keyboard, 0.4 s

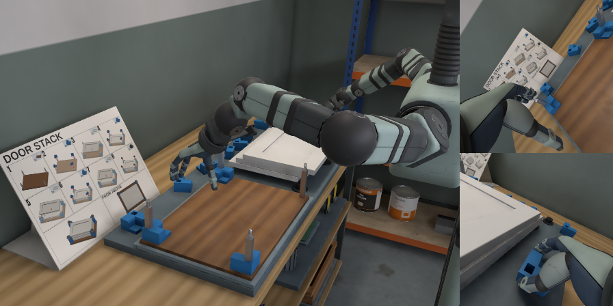R 337 670 1702, -18 87 -47, -93 0 36, 48, tips 13 8 105, 20 69 105, 5 69 105, -9 34 55. L -61 497 961, 0 100 0, 84 0 -55, 81, tips 13 10 103, 18 -89 104, 3 -89 105, -11 -90 102. Base. Camera 716, 1 41 91, 100 -3 0

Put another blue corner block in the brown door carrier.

R> r6 x16 thumb 0 7 -2 index 0 -6 -1 middle 0 -5 -1 ring 0 0 -2
